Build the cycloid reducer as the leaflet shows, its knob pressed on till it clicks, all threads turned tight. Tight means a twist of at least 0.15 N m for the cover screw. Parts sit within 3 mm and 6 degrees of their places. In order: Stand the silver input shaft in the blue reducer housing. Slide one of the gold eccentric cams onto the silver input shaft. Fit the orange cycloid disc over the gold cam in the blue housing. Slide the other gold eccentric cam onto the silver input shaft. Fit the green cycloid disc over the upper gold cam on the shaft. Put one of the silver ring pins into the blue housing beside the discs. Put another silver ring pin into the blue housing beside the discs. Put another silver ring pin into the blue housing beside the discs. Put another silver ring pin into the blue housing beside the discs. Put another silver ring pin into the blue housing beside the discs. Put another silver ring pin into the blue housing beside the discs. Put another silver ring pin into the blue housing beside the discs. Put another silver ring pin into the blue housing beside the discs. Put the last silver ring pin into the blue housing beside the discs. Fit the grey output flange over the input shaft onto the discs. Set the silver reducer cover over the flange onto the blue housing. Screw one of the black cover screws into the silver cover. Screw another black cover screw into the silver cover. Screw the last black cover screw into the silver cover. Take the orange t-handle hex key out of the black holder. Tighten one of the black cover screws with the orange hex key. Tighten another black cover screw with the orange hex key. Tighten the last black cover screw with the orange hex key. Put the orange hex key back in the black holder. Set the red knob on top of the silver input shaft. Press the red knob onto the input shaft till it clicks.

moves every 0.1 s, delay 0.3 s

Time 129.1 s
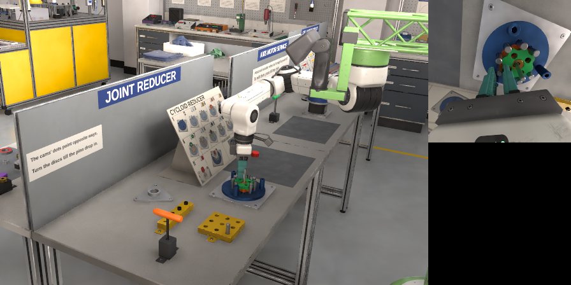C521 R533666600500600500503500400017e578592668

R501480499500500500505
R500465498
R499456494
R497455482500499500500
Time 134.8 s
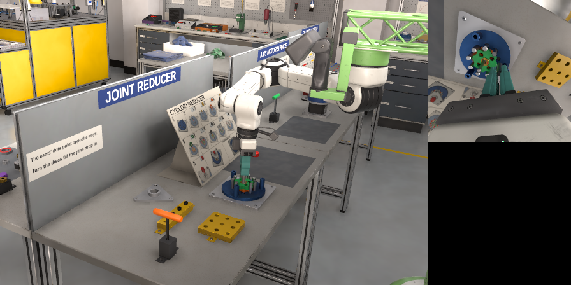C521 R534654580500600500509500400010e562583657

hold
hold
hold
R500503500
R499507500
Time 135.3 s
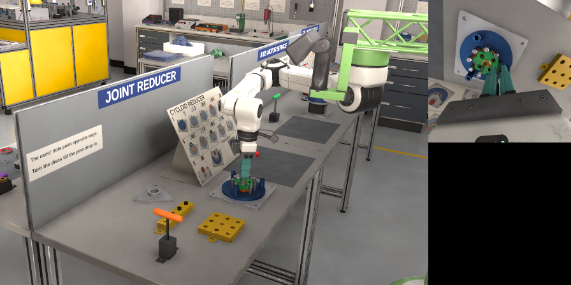C521 R535656581500600500509500400010e562584658

R499510500
R500510500
R501510500
R500511500
R500511500
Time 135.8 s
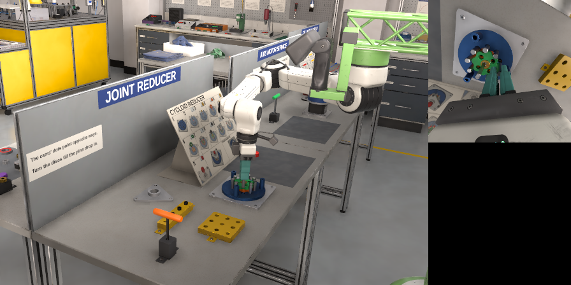C521 R534659581500600500509500400010e562586657

R500510500
R500508500
R500507500
R500505500
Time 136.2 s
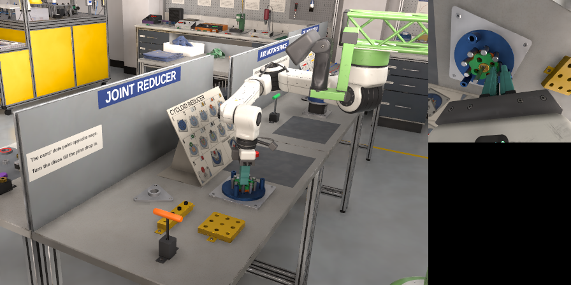C521 R534664581500600500509500400010e561588657

hold
hold
R500501500500500500510
R500500500500500500507
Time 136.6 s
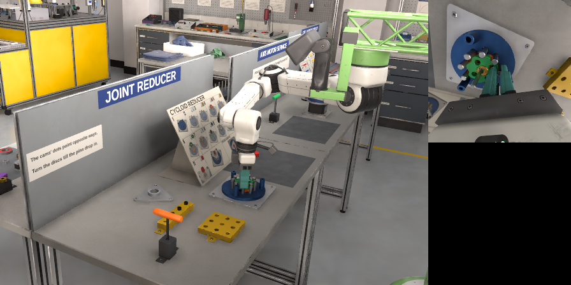C521 R534666581500600500509500400010e561590657

hold
hold
hold
hold
hold
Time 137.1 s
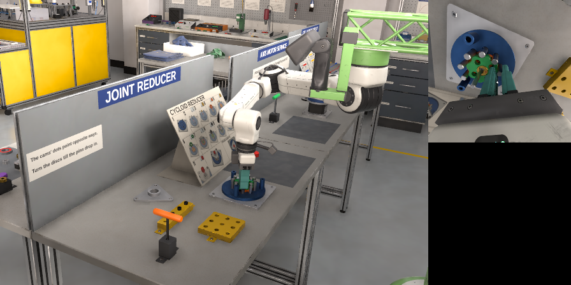C521 R534667581500600500509500400019e561590657

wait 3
R501490500
R501479500
R500464500
R501456500500501500500e502477503
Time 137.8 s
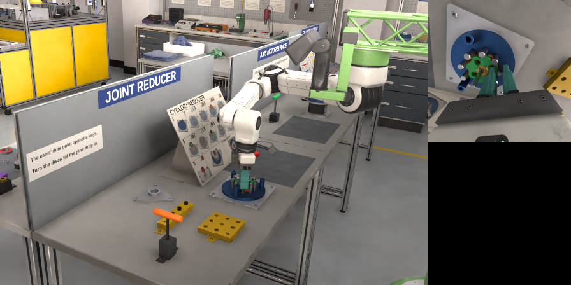C521 R534666581500600500509500400017e561590657

R505460503500508500500
R509472508500517500527
R512485518500525499500
R514493527500530499500
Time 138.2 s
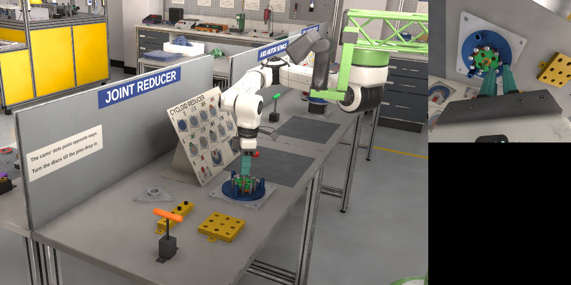C521 R535651581500600500507500400017e562582658

R516498535500533499500
R518499538499533499500
R519499541499533499500
R519499542499533498500
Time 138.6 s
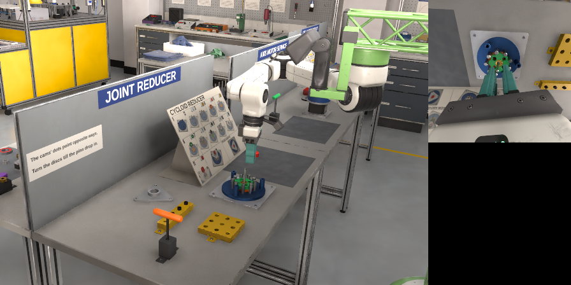C521 R540646589500600500471500404019e570578663

R518499542499533498500
R519500542499533499500
R519500542499532499500
R518500543498532499500
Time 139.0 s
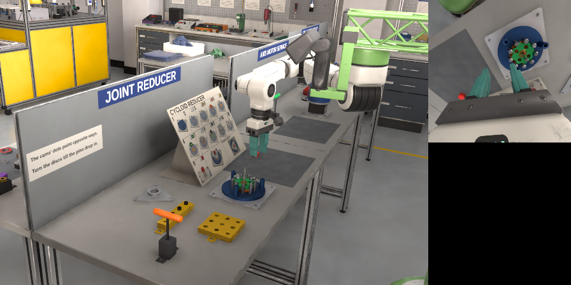C521 R548645606502600498430500429044e591577673

R517500545497533499500
R516501547496533499500
R515502550495532499500
R514502551494532500500
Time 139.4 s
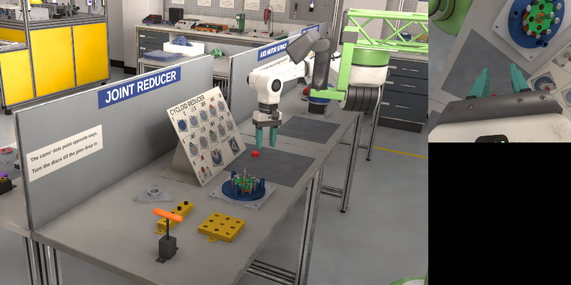C521 R556645624501600494405500469044e616577678

R512502552493532501500e549514491
R510503551493532501500
R508504550493531502500
R507504548494531503500
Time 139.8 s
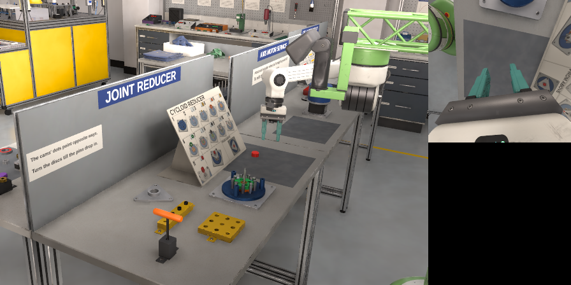C521 R563646644497599486401499515044e641579676

R504503545494531504500
R502502542495531505500
R499503539495531505500
R498503537496530506500
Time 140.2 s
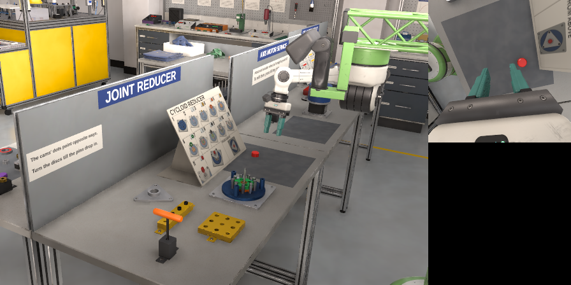C521 R567648665486597480418500557044e656585671

R495503534496530506500
R493502533497530507500
R490502533498530507500
R489502533499530508500
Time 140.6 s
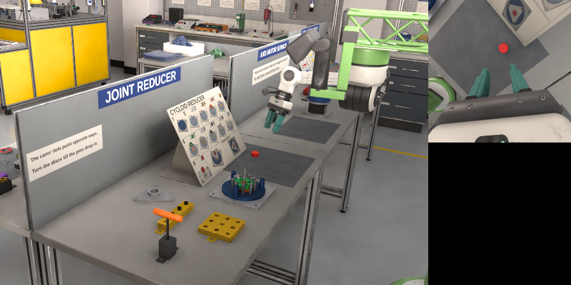C521 R566649681470594483450500587044e662590668

R486502533500529508500
R482502534500529508500
R476503535501528507500
R471503536501527507500
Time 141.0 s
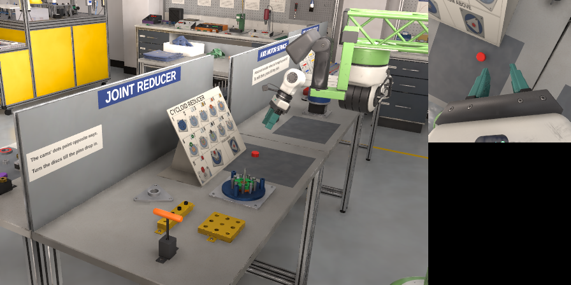C521 R563650695455589496491500600044e665594666

R462503534502522506500
R455503533502518505500
R450504531502513503500
R449504529502508502500
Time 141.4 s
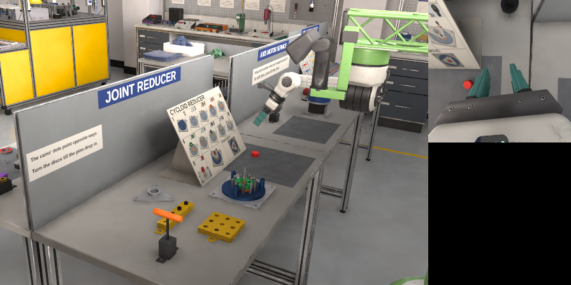C521 R553651710449584516530501595044e660595668

R448504527501504501500
R448505525
R450506522
R454506520
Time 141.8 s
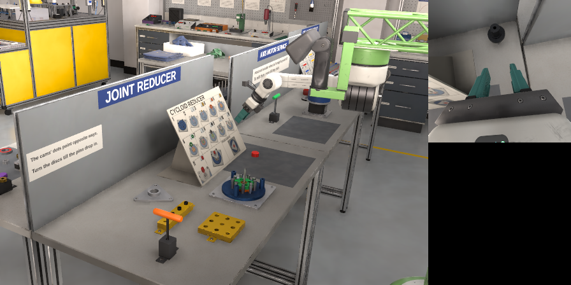C521 R533653723449582526546501589044e641596675

R461505517
R468505514501500500500
R477505510
R484504506
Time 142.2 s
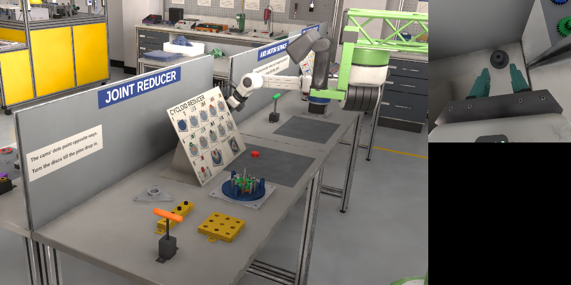C521 R513656733449582526546501589044e617598677

R492501503
hold
hold
hold
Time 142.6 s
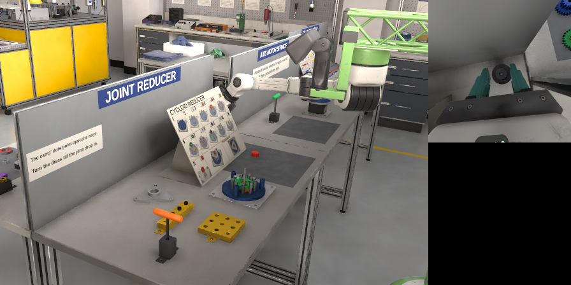C521 R505658737449582526546501589044e603600675

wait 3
R500504500
R500509500
R500514500
R500516500
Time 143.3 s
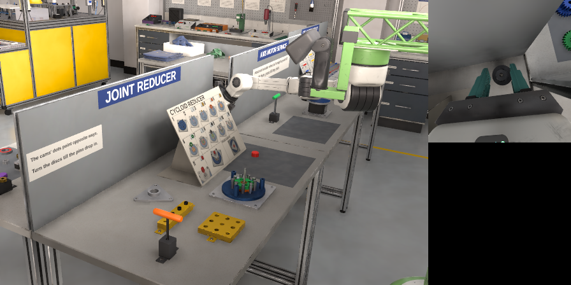C521 R505658737449582527546500589044e602600674

R500514500
R500509500
hold
hold
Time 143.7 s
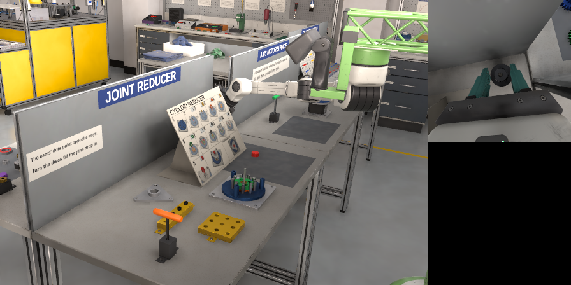C521 R505664737449582526546500589044e601603674

R501500500
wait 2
R500500500500500500460
R500500500500500500460
R500499500500500500460
R500499500500500500460
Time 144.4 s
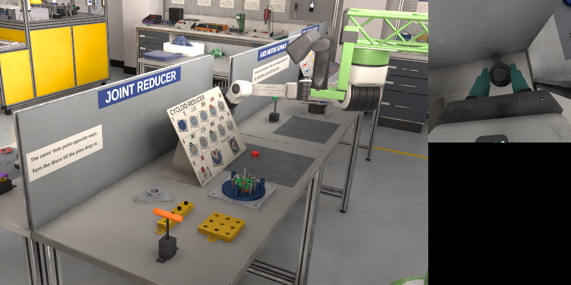C521 R505665737449582527546500589044e600604673

hold
hold
hold
hold
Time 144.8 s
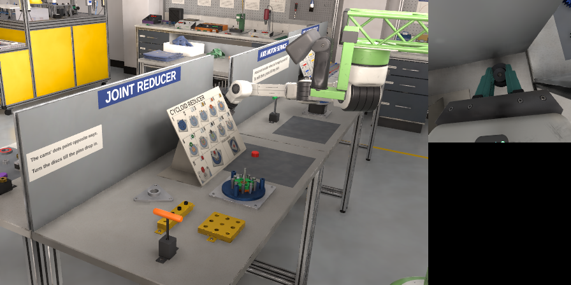C521 R505665737449582527546500589027e600604673

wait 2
R501491499
R503483498
R514478494
R527482488
R541486482
R548488477
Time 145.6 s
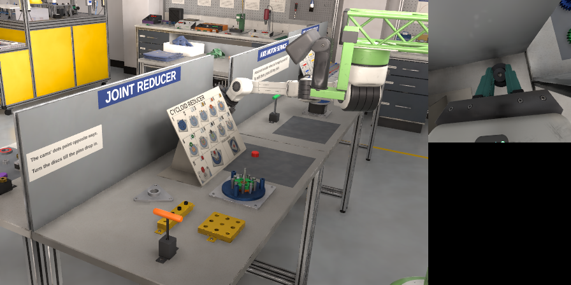C521 R506661737449582527546500589027e602603674

R552490474500499500500
R552490474
R551490472500496500500
R550491470499494500500e558501487
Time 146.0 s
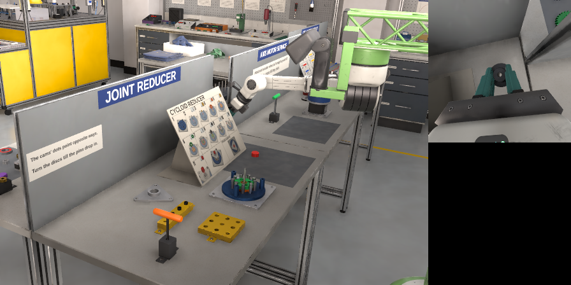C521 R522656728449582527546500589027e623598677

R549491468499491500500
R546489465500488500500
R539488460500482500500
R530489455500477500500
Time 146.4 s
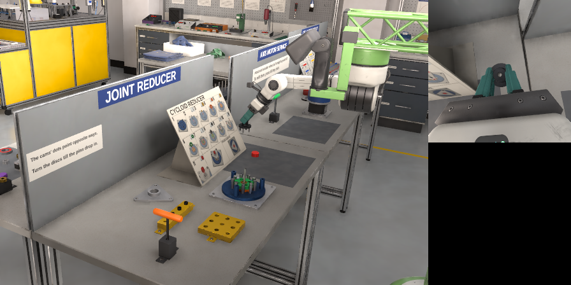C521 R543653716448582524541500591027e647596673

R521490452499473500500
R514490451500472500500
R509491452500471500500
R506491452500471500500
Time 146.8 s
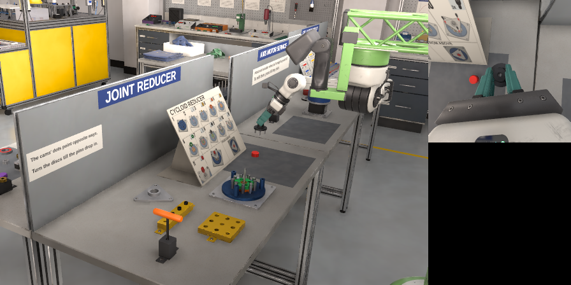C521 R557649699444582510516499599027e666597665

R503492453499470500500
R501492453499470501500
R499491453500471501500
R497490453500471500500
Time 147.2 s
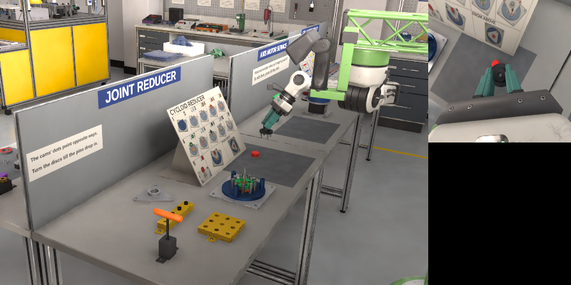C521 R561645679445582487476500597027e671599661

R495491454500471500500
R494491454499471500500
R493491453500471500500
R492491452500471500500
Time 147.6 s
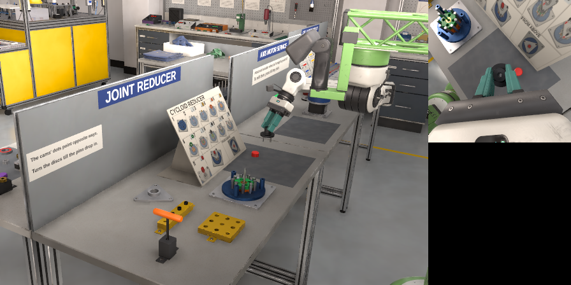C521 R560642660455582465439500579027e668600663

R490492451500472500500
R488493450499472500500
R486494449499473500500
R484495447500474500500
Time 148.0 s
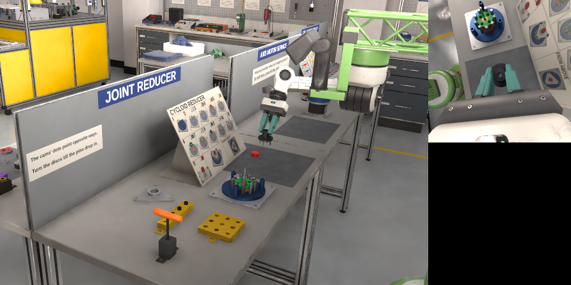C521 R556639640473582450412500547027e656599669

R482497447500476500500
R480499447500478500500
R480501448499481500500
R480501450499483501500
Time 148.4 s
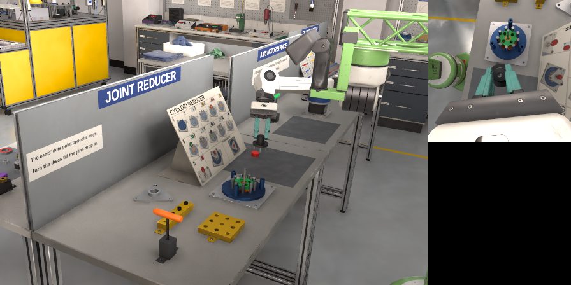C521 R549637619494582443401500510027e635598676

R482502456500486501500
R485503464500489500500
R489504476500493500500
R493505486
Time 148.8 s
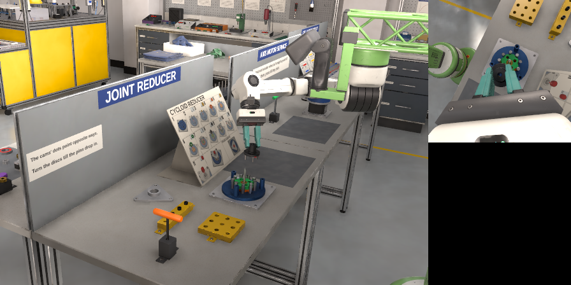C521 R541638598510582443401500483027e607599676

R497503494500499500500
hold
hold
hold
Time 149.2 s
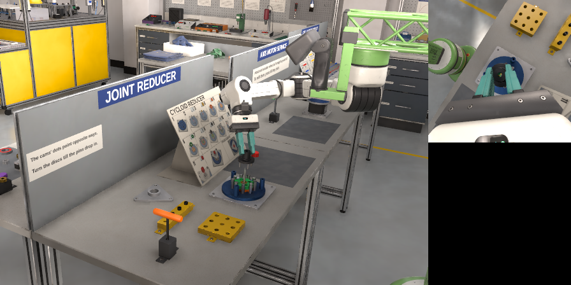C521 R536640589515582445403500475027e593600672

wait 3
R501506501
R501513501
R501516501499500500500
R500514501
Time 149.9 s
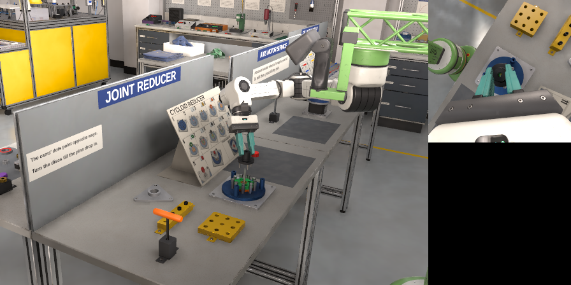C521 R536640589515582445403501474027e592600672

R500514501
R500514500
R500515499
R500516499
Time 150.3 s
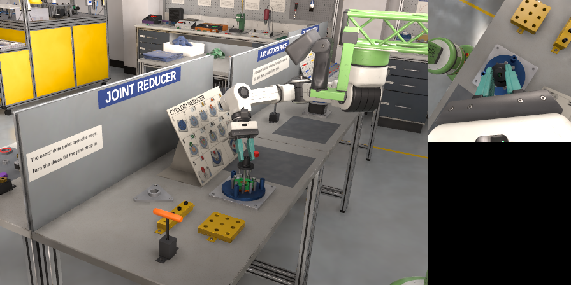C521 R536647589515582444403500474027e593604672

R500514500
R500511501
R500509500
R500509500
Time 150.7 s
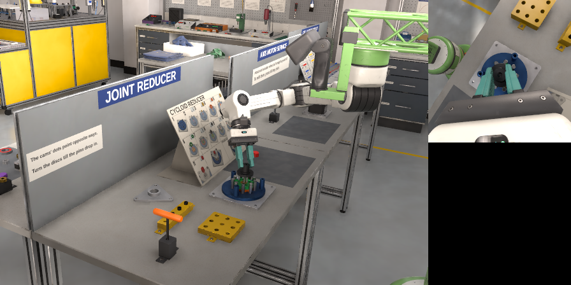C521 R536653589515582444403500474027e594607671

R500509500
R500508500
hold
hold
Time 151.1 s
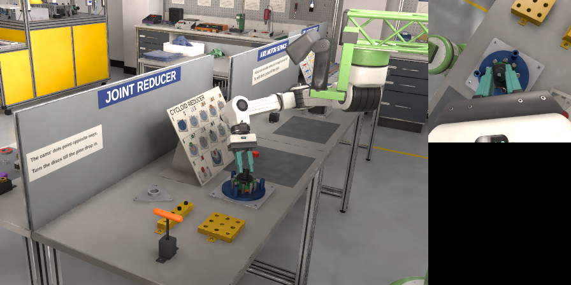C521 R536658589515582444403500474027e594610670

R500500500500500500511
hold
hold
hold
hold
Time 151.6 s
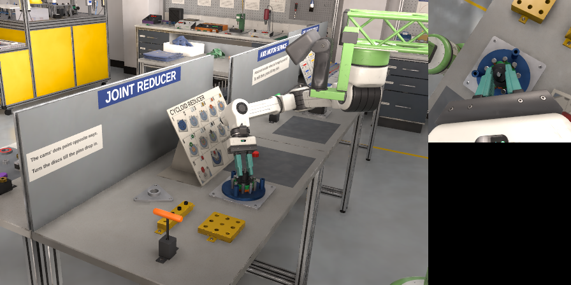C521 R536660589515582444403500474027e595611670

hold
R501491500
R500481500501500500522
R498471501503500501500
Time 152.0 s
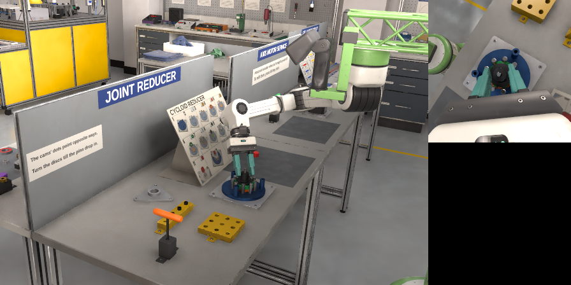C521 R536660589515582444403500474038e594611670

R494466500506499502500
R481470497510499503500
R466480494514500505500
R455490492515500505500
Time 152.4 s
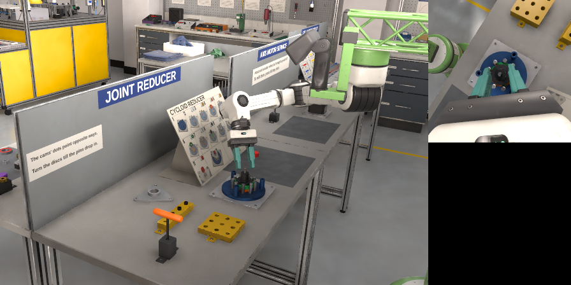C521 R536652589514583447403500474038e593607671

R450496491514500505500
R447502490513500504500
R446505489512499504500
R447508489511499504500
